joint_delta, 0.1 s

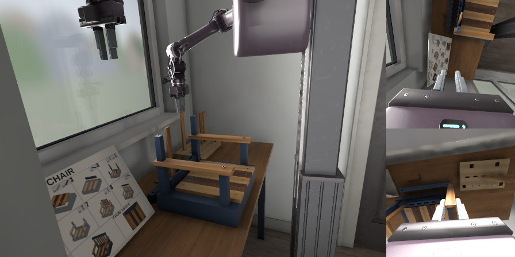R joints 92 58 -117 100 -65 -4 -39, 449 -312 316, 0 -1 -100, -18 -98 1, 25. L joints 137 39 -125 110 -75 32 -120, 456 189 578, 0 0 -100, -100 8 0, 22. Torso joints 947. Base. Camera 57 740 546, 29 -91 -29, -96 -28 -7

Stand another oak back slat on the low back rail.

R499445520533479492582475 B500500500
